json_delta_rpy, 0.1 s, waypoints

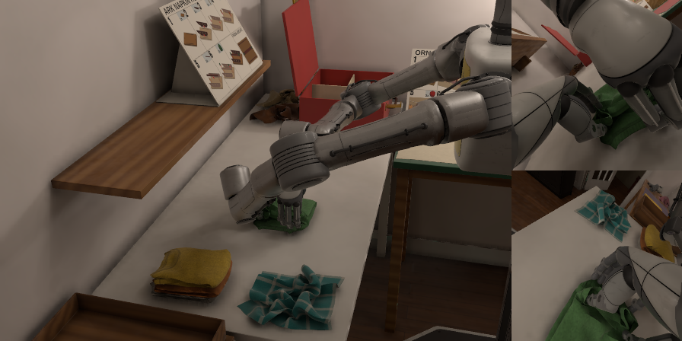R 527 60 40, 0 -24 -97, -1 97 -24, 32, tips 15 26 134, 25 75 136, 7 75 135, -11 74 131. L 632 40 41, 0 -27 -96, -1 96 -27, 33, tips 15 -26 134, 25 -75 136, 6 -76 136, -11 -75 132. Base. Camera 185 1414 888, 29 -85 -45, -95 -30 -4

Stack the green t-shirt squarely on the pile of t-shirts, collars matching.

{"right": {"position": {"x": -0.9, "y": 17.8, "z": -2.8}, "rotation": {"roll": 9.1, "pitch": 0.1, "yaw": 0.0}, "grip": 0.33, "thumb": {"thumb_x": 0.0, "thumb_y": -1.0, "thumb_z": 0.0}, "index": {"index_x": 0.0, "index_y": 1.0, "index_z": 0.0}, "middle": {"middle_x": 0.0, "middle_y": 1.0, "middle_z": 0.0}, "ring": {"ring_x": 0.0, "ring_y": 2.7, "ring_z": -0.2}}, "left": {"position": {"x": 0.7, "y": 23.6, "z": -1.0}, "rotation": {"roll": 9.6, "pitch": 0.4, "yaw": 0.1}, "grip": 0.34, "thumb": {"thumb_x": -0.8, "thumb_y": 1.9, "thumb_z": -0.2}, "index": {"index_x": -0.5, "index_y": -1.4, "index_z": 0.4}, "middle": {"middle_x": 0.1, "middle_y": -1.2, "middle_z": 0.1}, "ring": {"ring_x": 0.0, "ring_y": -1.8, "ring_z": 0.2}}, "base": {"forward": 0.9, "left": 0.0, "turn_left": 0.0}}
